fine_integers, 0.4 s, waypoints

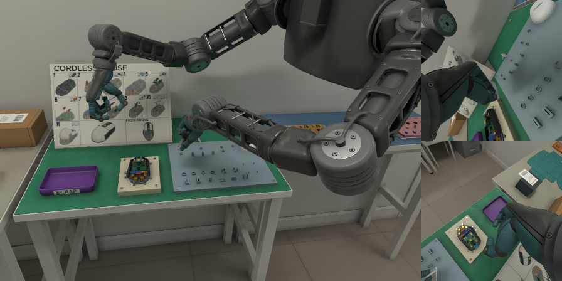R 587 -230 186, -43 19 -88, 90 11 -42, 17, tips 17 25 106, 17 70 108, 6 43 74, -10 41 66. L 405 -139 95, 38 -25 -89, 41 91 -8, 0, tips 15 -39 124, 16 -55 125, 6 -44 71, -10 -40 63. Base. Camera 710 618 587, -40 -77 -50, -90 44 5
58702,-22995,18594,-18180,-19567,2258,1659,1722,2476,10649,1710,6954,10778,643,4315,7397,-964,4070,6551,40523,-13925,9467,5465,26436,-2343,0,1491,-3895,12424,1616,-5507,12536,647,-4407,7089,-998,-4032,6268,0,0,0

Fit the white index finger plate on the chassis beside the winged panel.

55548,-18091,15594,-17032,-15987,2178,1713,1722,2484,10615,1708,6959,10773,644,4311,7336,-964,4067,6470,42300,-11457,10467,7226,21284,-3665,0,1479,-4133,12366,1690,-5136,12565,645,-4402,7074,-1000,-4033,6313,-4,1,-1
